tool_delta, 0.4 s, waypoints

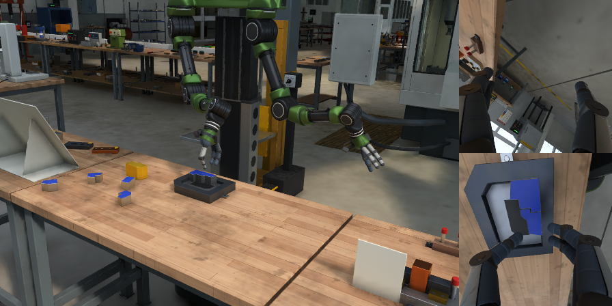R -69 617 1706, 1 100 6, 57 -5 82, 40, tips 0 -29 145, 12 28 146, -12 28 146. L 603 594 1649, 46 76 -45, 10 46 88, 126, tips 0 75 145, 12 -74 147, -12 -74 147. Base. Camera 1621, 1 32 95, 100 -2 0

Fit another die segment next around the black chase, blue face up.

R499500500500500500501t500499500i500500500m500500500 L500500501500500500500 B560524499
